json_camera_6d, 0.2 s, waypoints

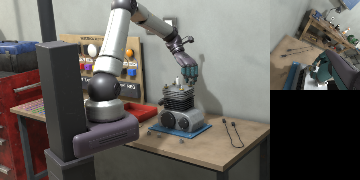R 250 -40 1720, 8 96 27, 53 18 -83, 14, tips 15 27 124, 15 67 125, 7 44 74, -10 40 66, -22 39 60. Base. Camera 1451, -7 -96 -26
{"arm": {"position": [0.250, -0.040, 1.720], "rotation": [0.844, -0.209, 0.493, 0.529, 0.183, -0.828], "gripper": 0.014, "thumb": [0.015, 0.027, 0.124], "index": [0.015, 0.067, 0.125], "middle": [0.007, 0.044, 0.074], "ring": [-0.010, 0.040, 0.066], "little": [-0.022, 0.039, 0.060]}, "base": [0.000, 0.000, 0.000]}

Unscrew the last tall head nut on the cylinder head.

{"arm": {"position": [0.248, -0.039, 1.720], "rotation": [0.932, -0.156, 0.326, 0.354, 0.216, -0.910], "gripper": 0.008, "thumb": [0.015, 0.030, 0.124], "index": [0.015, 0.063, 0.125], "middle": [0.007, 0.043, 0.073], "ring": [-0.010, 0.040, 0.066], "little": [-0.021, 0.039, 0.059]}, "base": [0.000, 0.000, 0.000]}
